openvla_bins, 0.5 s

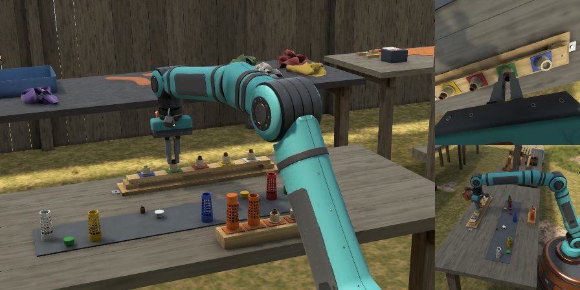R -127 40 1773, 3 96 29, -97 10 -22, 11. Camera 634, -3 -95 -30

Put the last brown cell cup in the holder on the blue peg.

127 122 124 127 128 128 56
